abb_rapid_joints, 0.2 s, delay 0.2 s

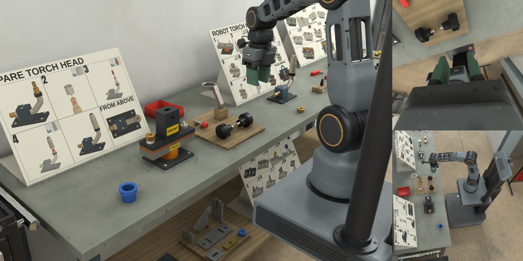R joints 22 9 109 0 64 -13, 426 -144 185, -3 2 -100, -15 -99 -1, 39. Torso joints 482. Base. Camera -273 878 616, 61 -65 -45, -73 -69 1
MoveAbsJ [21.6,9.1,108.8,0.4,64.2,-13.3], vmax, fine, tool0;
g_MoveTo 38.6;
Set_torso [481.7];
Set_base [0.0,0.0,0.0];

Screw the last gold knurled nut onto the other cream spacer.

MoveAbsJ [34.3,17.0,103.1,-0.5,61.7,-10.6], vmax, fine, tool0;
